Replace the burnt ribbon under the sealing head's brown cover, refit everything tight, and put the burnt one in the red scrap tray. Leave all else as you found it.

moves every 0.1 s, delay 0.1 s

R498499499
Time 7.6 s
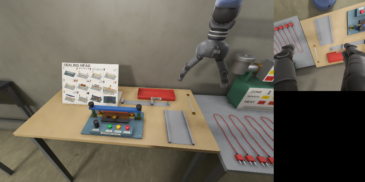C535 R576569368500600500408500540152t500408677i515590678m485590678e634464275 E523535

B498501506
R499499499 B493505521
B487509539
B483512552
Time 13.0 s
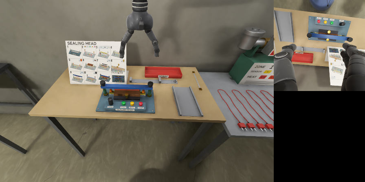C544 R505569387500600500400500503144t500416677i515582679m485582679e599463333 E496543

R509516496500515500500t500508499i500490499m500490499
R509516496500515500500t500507500i500489500m500489500
R509515497500515500500t500506500i500488500m500488500e511511505
R510516497500515500500t500506500i500487500m500487500
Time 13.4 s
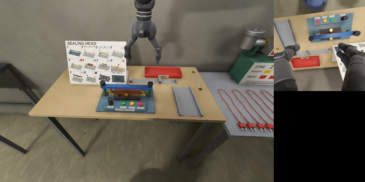C544 R509576386499600500403500525120t500426677i515569678m485569678e605468335 E496543

R510516496500516500500t500507500i500488500m500488500
R510516496500516500500t500508500i500488500m500488500
R510516497500515499500t500508500i500488500m500488500
R510516496500515499500t500509500i500488500m500488500
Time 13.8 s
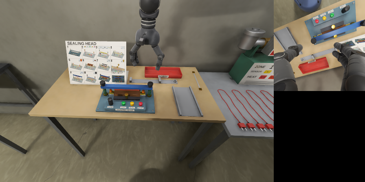C544 R514583385499600500411500546097t500435677i515554678m485554678e610473337 E496543

R509516496500516500500t500509500i500488500m500488500e511512503
R509516496500516500500t500510500i500488500m500488500
R509516497501515500500t500510500i500488500m500488500
R509516497501515500500t500511500i500495500m500495500
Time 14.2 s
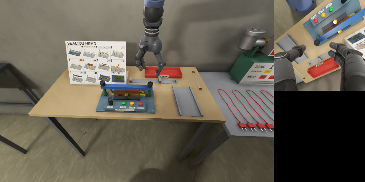C544 R519591384500600500424500565071t500446677i515540678m485540678e614478338 E496543

R507517497500516500500t500512500i500495500m500495500
R506518497500516500500t500512500i500497500m500497500
R504519498500514500500t500507500i500499500m500499500
R503518498500513500500t500509498i500491498m500491498e504512506
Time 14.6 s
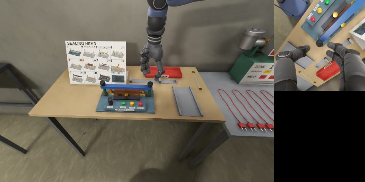C544 R522599384500600500441500581051t500460677i515534678m485534678e618484340 E496543

R501516498500509500500t500503500i500499500m500499500
R499513498500506500500t500509498i500494499m500494499
R499508498t500501501i500503501m500503501
R499501499
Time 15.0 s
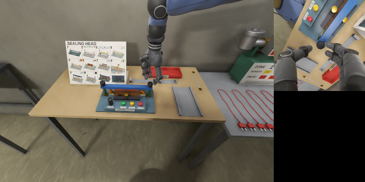C544 R522606383500600500452500588039t500468676i515529677m485529677e619488343 E496543

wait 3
R499499499
hold
R498498499
R498498498
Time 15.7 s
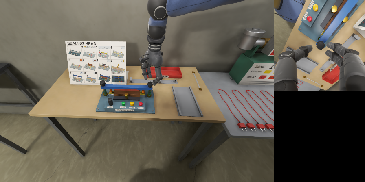C544 R523606383500600500452500588044t500466677i515532678m485532678e619489343 E496543

R498498498
hold
hold
R498503499
R498508499
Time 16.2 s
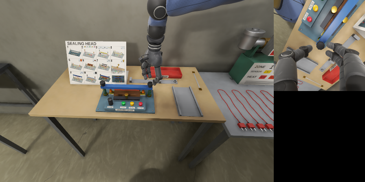C544 R522606383500600500452500588044t500466677i515532678m485532678e619488343 E496543

R498514499
R499517499
R499515499
R499510499e499505503
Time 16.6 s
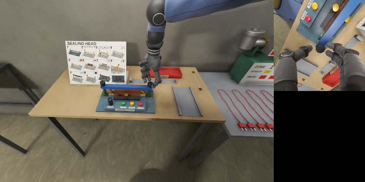C544 R522612383500600500452500588044t500466677i515532678m485532678e618492345 E496543

R499505498e499502501
Re501502500
hold
hold
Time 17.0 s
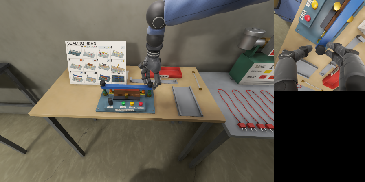C544 R522614383500600500452500588044t500466677i515532678m485532678e617492346 E496543

hold
Rt500505500i500495500m500495500
R500499499
Rt500505500i500495500m500495500
Rt500505500i500495500m500495500
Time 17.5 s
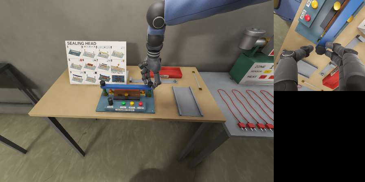C544 R522615383500600500452500588035t500470677i515528678m485528678e618493346 E496543

R499499499500497500500t500505500i500495500m500495500
R499499499500493500500t500505500i500495500m500499500
R500499499500484500500t500505500i500495500m500501500
R500499498500475500500t500505500i500499500
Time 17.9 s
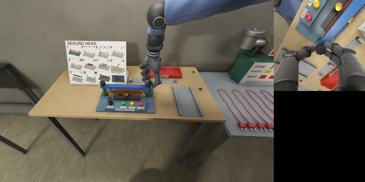C544 R522615383500600500445500584027t500476677i515524678m485526678e618493346 E496543

R500499499501464500500t500508497i500494498m500491498e497494498
R500499500501456500500t500516493i500487495m500483495
R499498501500452499500t500522489i500481492m500478492e495491498
R499498501500452500500i500483494
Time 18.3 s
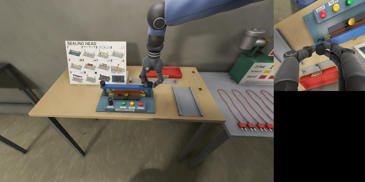C544 R523615383500600500410500543022t500478676i515521677m485525678e617490345 E496543

R499497501500451500500t500523490m500479493e495491497
R499497501501451500500
R497497501501451500500e494490497
R497497501500451500500
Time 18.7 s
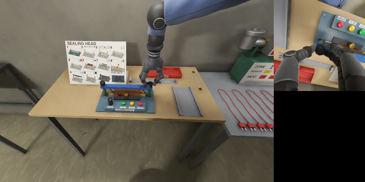C544 R523615384500600500404500474021t500478676i515519677m485524678e615486344 E496543

R496497501500450500500e492490497
R496497500500449500500e493489496
R495497500501448500500e492490497
R495498499501449501500e493491497
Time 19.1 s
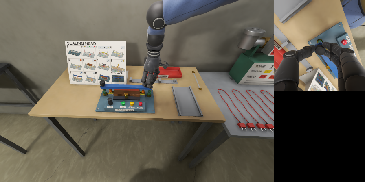C544 R523615385500600500446500416021t500478676i515519677m485524678e611481342 E496543

R494498499500449501500e493490497
R494498498500449500500e492491497
R494498497500449500500e492491497
R494498496500449501500e492490496
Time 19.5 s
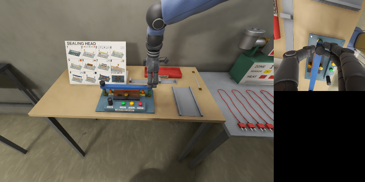C544 R522615385501600500517500401021t500478676i515519677m485524678e608477340 E496543

R494498495500449501500e492490496
R494498495500448500500e492491496
R494498494500448500500e491491496
R495498493500449500500e492491496
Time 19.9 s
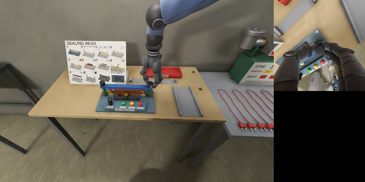C544 R521614385501600500579500439021t500478676i515519677m485524678e604471338 E496543

R496498493499449501500e492491496
R497498492499449501500e492490495
R497498492499449500500
R498498492500449500500
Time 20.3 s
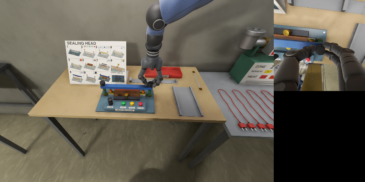C544 R521614384500600500600500508021t500478676i515520677m485524678e599466335 E496543

R499498492500449500500e492491495
R500498493499449501500e491490494
R501498493499452500500e497497498
R501498494499459500500i500483493e514513507
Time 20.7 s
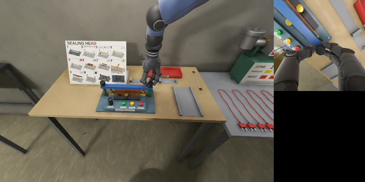C544 R521614384500600501568500573021t500479676i515520678m485525678e595461332 E496543

R501498495499468500500e525525513
R502498496499479500500e525526513
R501498496499488500500e517520510
R501498496499495500500e509511506
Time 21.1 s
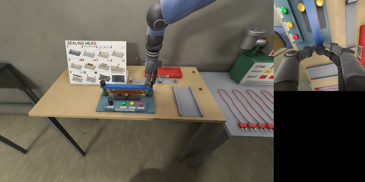C544 R521614383500600501533500594021t500479676i515521677m485525678e602468335 E496543

Re504505503
hold
hold
R499499499500500500500
hold
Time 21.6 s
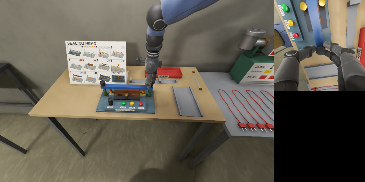C544 R521615383500600500530500596021t500479676i515521677m485525678e604470337 E496543

hold
hold
R499499499500500500500
hold
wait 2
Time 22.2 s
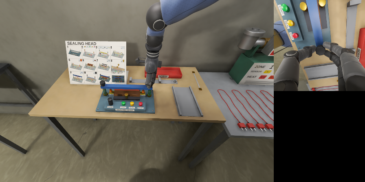C544 R521615384500600501529499596021t500479676i515520677m485525678e603470337 E496543

R500498498499503500500t500518492i500487495m500483494e505507503
R500498497499506500500t500507497i500495498m500493498e510513506
R500498497499513500500t500499500i500501500m500501500e514518508
R500498497500522500500t500498500i500502500m500501500e515520509
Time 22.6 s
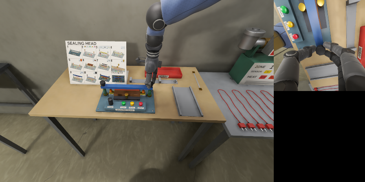C544 R521615384500600500535500594023t500479676i515521677m485526679e605472338 E496543

R499498497500534500500t500497500i500502500m500502500e519530513
R498498498500545500500t500496500i500502500m500502500
R499499499499550500500t500497500i500500499m500502500
R498499499499551499500
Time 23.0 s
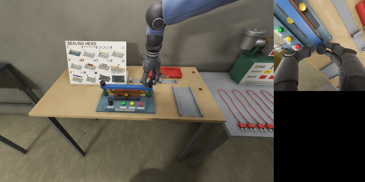C544 R521614383500600500577500563031t500475676i515526678m485529679e611481342 E496543

R497499500500551499500m500499500
R498499500500551500500e505512505
R499499500500551500500i500497499
R500498499500551500500m500499500
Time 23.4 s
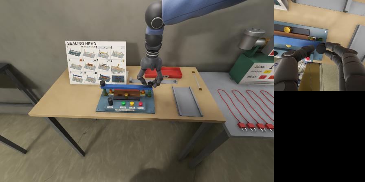C544 R521615384500600500600500495032t500474676i515527678m485529679e614487344 E496543

R499499500500551500500i500497499e505512504
R499499500500551500500i500496499
R499498500500550499500e502508503
R500498500500549499500e501503501
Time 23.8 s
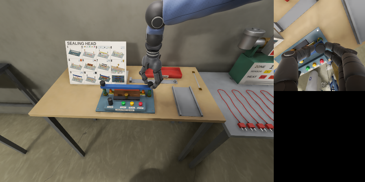C544 R521614384499600500570500429031t500474676i515526677m485528679e616491346 E496543

R500499500500547500500
R500499500500547500500i500498500e505508503
R500499499500549500500
R500499499500550500500e504510503
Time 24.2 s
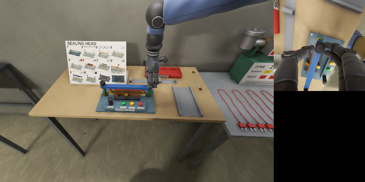C544 R521615385500600500508500400030t500474676i515524677m485528679e617493346 E496543

R501499499500550500500i500499500
R501498499500550499500
R500498498500550500500t500501500e504510503
R500499498500551500500
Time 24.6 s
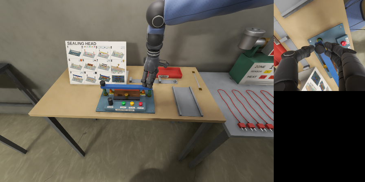C544 R522614385500600500439500420030t500473676i515524677m485528679e619497347 E496543

R499499497500551500500i500501500e505510502
R500499497500550500500
R500499497500550500500e503511503
R499499497499549500500t500502499
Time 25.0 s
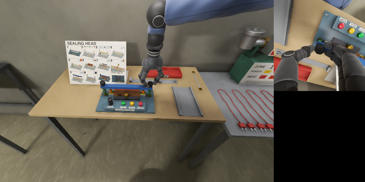C544 R522614384500600500402500482031t500473676i515524677m485528679e620500348 E496543

R499499497499548500500t500501499e502509503
R499499498500548500500
R498498498500548500500e502508502
R498499497500548500500
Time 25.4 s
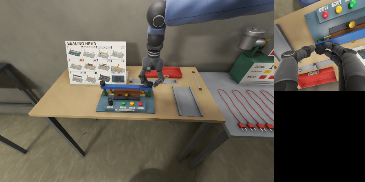C544 R522615384500600500413500550030t500474676i515525677m485528679e622504349 E496543

R498498498500548500500e501506502
R498499498500542500500t500498501i500501501m500499500e497490497
R498499498500535500500t500497501i500502501e493477493
R498498498500525500500e493478493
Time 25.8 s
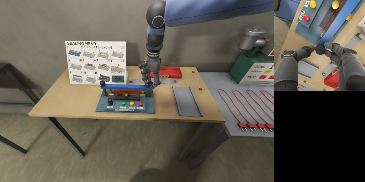C544 R522615383500600500461500592031t500474676i515525678m485528679e621503349 E496543

R499498498500516500500e495483494
R500499499500508500500m500499499
hold
Rm500498499
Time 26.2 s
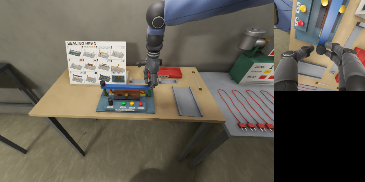C544 R522615383500600500481500598033t500472676i515526678m485528679e619495347 E496543

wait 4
R499498498
hold
Rm500498500
hold
Rm500497499
Rt500505500i500495500m500499499
R499499499500499500500
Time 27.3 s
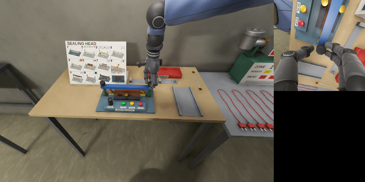C544 R522614383500600500481500598033t500472676i515527678m485528678e619495347 E496543

R499499499500497500500t500505500i500499500
R499499498500495500500t500505500m500500501
R500498498500489500500t500505500m500501500e499496498
R500498499500481500500t500502500
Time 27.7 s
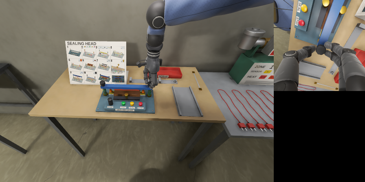C544 R522615383500600500477500597027t500478677i515525679m485528678e619495347 E496543

R500498500500470500500t500503499i500494499m500495499
R500499500500460500500t500506497i500492498m500492498e498495498
R500499500501453500500t500510495i500490497m500490497
R500499500501451500500t500512495m500491497
